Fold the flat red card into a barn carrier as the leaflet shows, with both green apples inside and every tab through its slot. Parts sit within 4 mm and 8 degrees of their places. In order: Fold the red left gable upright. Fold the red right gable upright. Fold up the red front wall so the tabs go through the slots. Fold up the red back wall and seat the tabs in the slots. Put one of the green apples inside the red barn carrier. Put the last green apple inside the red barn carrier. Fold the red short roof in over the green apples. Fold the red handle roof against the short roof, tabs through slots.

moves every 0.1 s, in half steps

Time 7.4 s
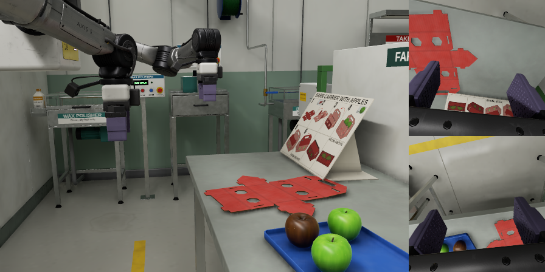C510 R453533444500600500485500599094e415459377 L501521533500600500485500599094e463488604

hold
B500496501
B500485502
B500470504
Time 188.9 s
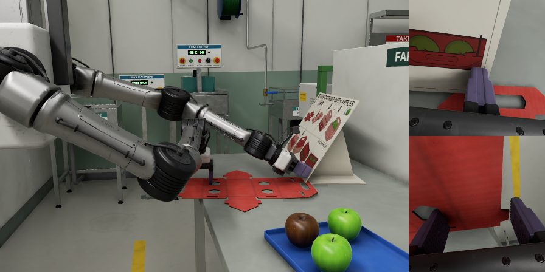C510 R491587527501597526400500501085e479551434 L582580523587548491490500401000e472526556

hold
hold
hold
hold
hold
hold
hold
hold
hold
hold
hold
hold
hold
hold
hold
hold
hold
hold
hold
hold
R465506504
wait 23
R468506505 L517498502
R472506504500500510500 L512496503
R477506503 L507496502
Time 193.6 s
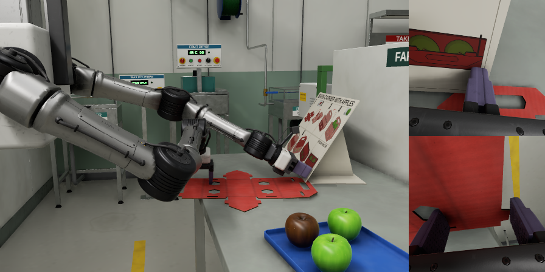C510 R491587527500597526400500502084e479551434 L582580523587548491490500401000e472526557

R482506504501500507500 L504496502
R490506503 L501498502
R494506502 L498498504
R497506502501500504500 L496498521500494497500
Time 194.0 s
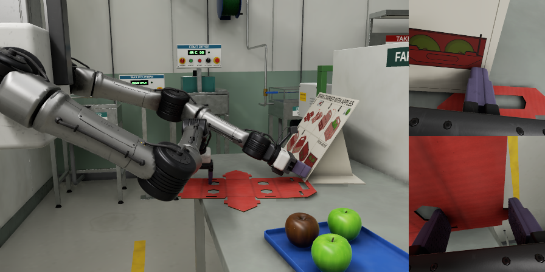C510 R491587527499597526400499502080e479551434 L581579523588546491490500400000e471527558

R500506503501500502510 L494500541500488497500
L493502556500484497500
L496500567500480500500e494496525
L499500570500480500500e495494522
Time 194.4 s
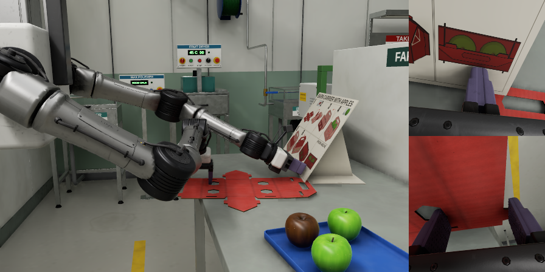C510 R491587527500597526400499502080e479551435 L580580533589545500500500400000e469527563

R503506500501498502495 L499500567500480500500
R506506501 L500500558500482500500
L501498543500486500500
L500500523
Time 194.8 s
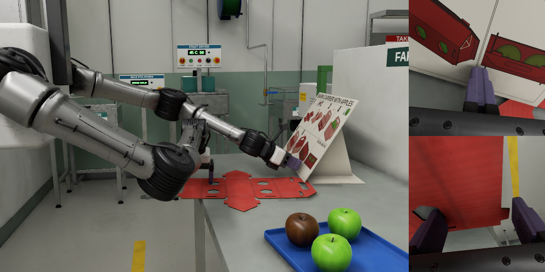C510 R491586527499597526400499502089e479551435 L580580546588545513514500401000e468527567

L502500509
hold
hold
hold
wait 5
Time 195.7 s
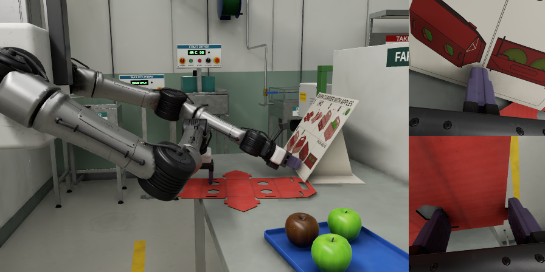C510 R492587527500596526400499502080e479551434 L580580547588545513515500401000e468527567

L503498500
hold
L506500501
L505502503
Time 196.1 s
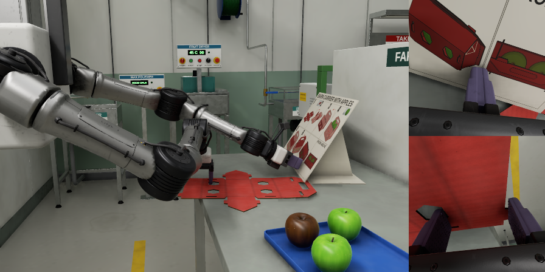C510 R492587527500596526400499502080e479551434 L581579547588545513515500401000e469527566

R494506499 L507502502
R492506499 L506500501
R489506499499500506500 L506500501
R488508497 L506500501
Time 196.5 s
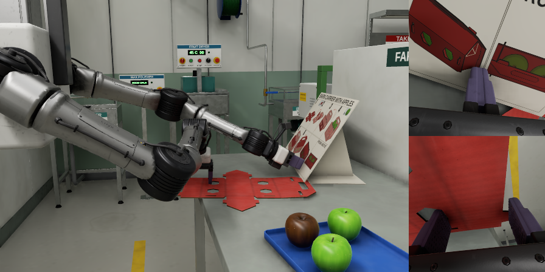C510 R491586527499597526400499502081e479551434 L582579548588546513515500401000e469527564

R488508497 L507500502
L510500503
R486508496
hold
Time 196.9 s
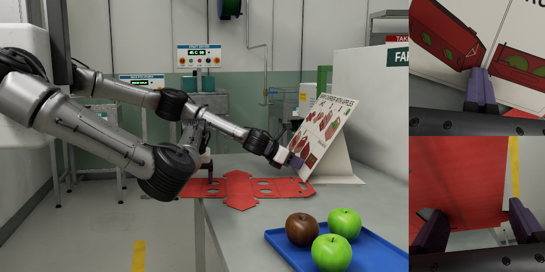C510 R491587527500596527400499501082e479552434 L582579548588546513515500401000e469527563

hold
hold
hold
hold
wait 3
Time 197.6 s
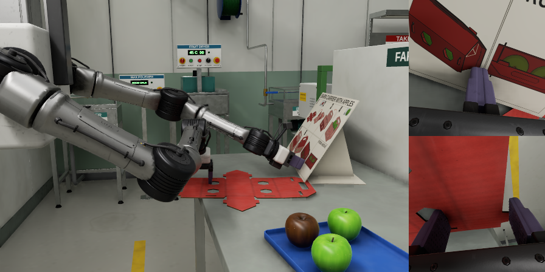C510 R491587527500596527400499501082e479552434 L583579548588547513515500401000e469527563

hold
R486508498
hold
R486508496
hold
R485508494 L507500505
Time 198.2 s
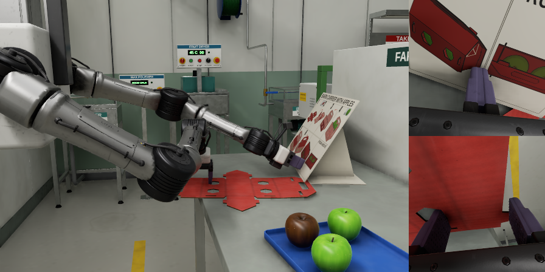C510 R491587527500596527400500501082e479552434 L583579547588546513514500401000e469527563

R484508492
R485508491
hold
R485508491
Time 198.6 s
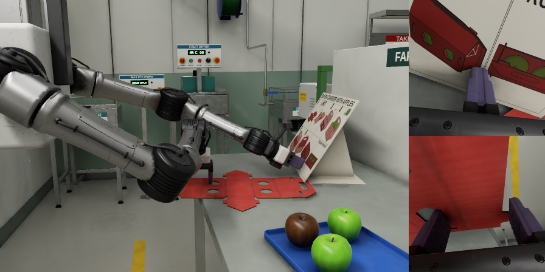C510 R491587526500596527400500501082e479552433 L583579547588547513514500401000e469527563

R484508490
hold
L508500507
R484508492
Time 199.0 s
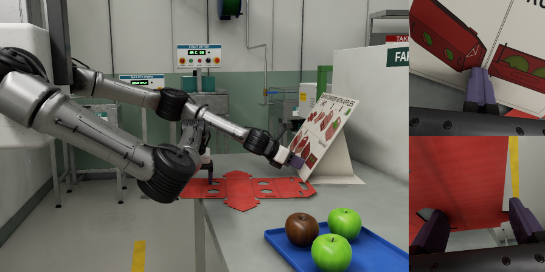C510 R491587526500596527400500501082e479552432 L583579547588547513514500401000e469527563

R483508491
L506500508
R484508492496502508507
hold
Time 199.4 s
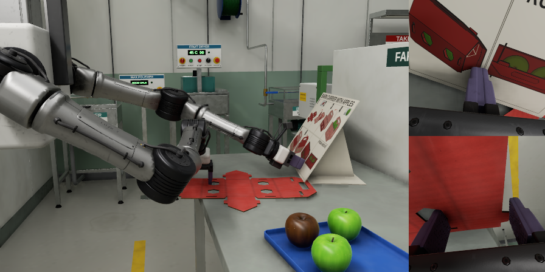C510 R491587525500596527400499500082e479552432 L583579547588547512514500401000e469527563

R485508494498504507500
hold
hold
hold
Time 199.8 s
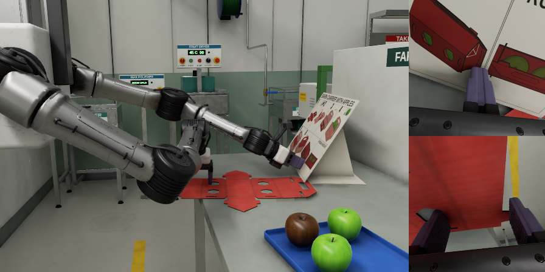C510 R491587525500596527400499501082e479552432 L583579548588547512514500401000e469527563

hold
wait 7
R483508495
hold
R484508492
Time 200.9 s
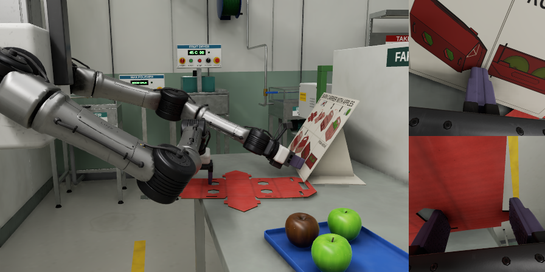C510 R491587525500596527400499501082e479552432 L583579548588547512514500401000e469527563

hold
R484508490
R484506490
R484506490 L506502508
R486508488498502507500
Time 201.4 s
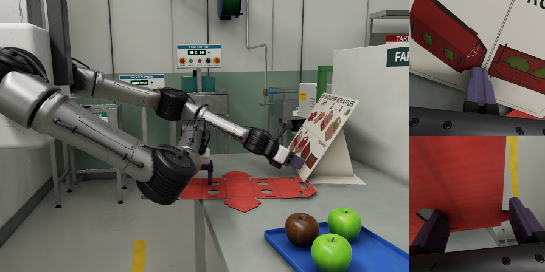C510 R491586525499596528400499501082e479552431 L583579548588547512514500401000e469527563

R484508487
R484508487 L507502509
R484508487
R484508487
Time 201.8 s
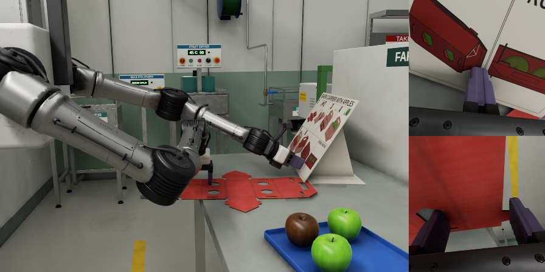C510 R491586524499596528400499500082e479552430 L583579548588547512514499401000e469527563

R484508487
R484506487496502508500
L507502512
hold
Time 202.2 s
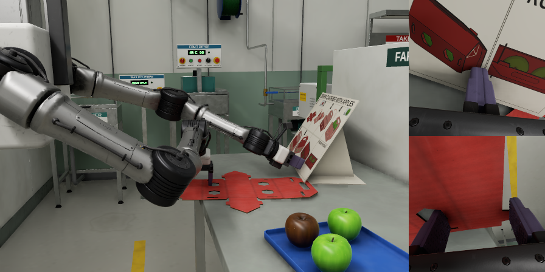C510 R491586522499596528400499500082e479552429 L583579547588547512514499401000e469527564

hold
hold
hold
hold
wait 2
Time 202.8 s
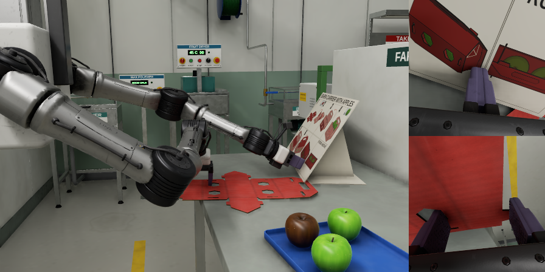C510 R491586522499596527400499500082e479552429 L583579548588547512514499401000e469527564

hold
hold
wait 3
L507502509
R484508492
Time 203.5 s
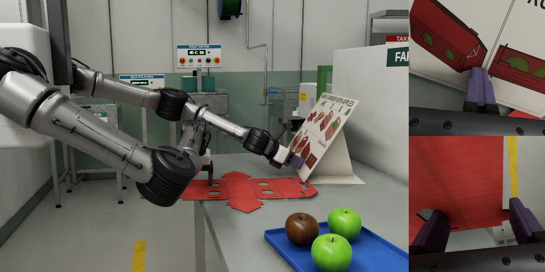C510 R491586522499596527400499500082e479552429 L583579548588547512514500401000e469527564

hold
R483508491 L509502511
R484506490 L507502512
R483506488
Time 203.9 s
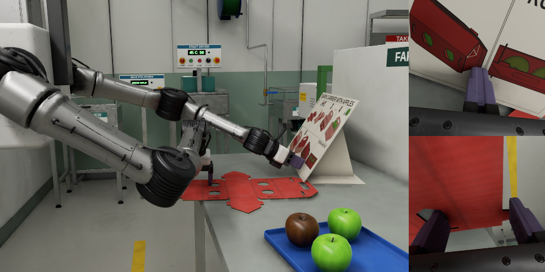C510 R491586522499596527400499500082e479553428 L583579548588547512514499401000e469527564

R483508488
R483508488
R483506488
R483506488 L508502514
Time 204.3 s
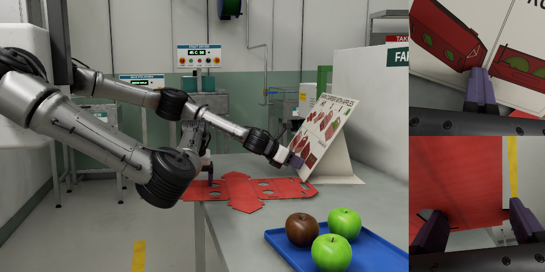C510 R491586521499596527400499500083e479553427 L583579548588547512514499401000e469527564

hold
R483506488
hold
hold
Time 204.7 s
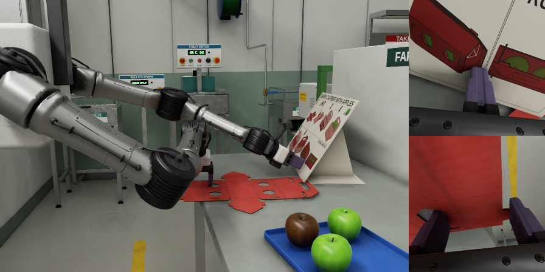C510 R491586520499596527400499499083e479553426 L583579548588547512514499401000e469527564

hold
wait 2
L508502514
hold
R482506496498502507500
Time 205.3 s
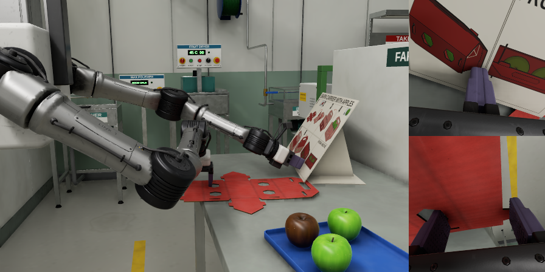C510 R491586519499596527400499500083e479553426 L583579548588547512514499401000e469527564

hold
hold
R482506496
hold
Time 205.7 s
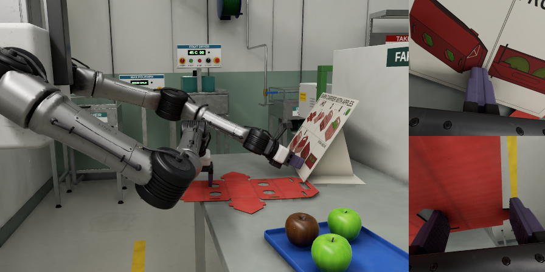C510 R491587519499596527400499499083e479553426 L583579548588547512514499401000e469527564

hold
hold
hold
hold
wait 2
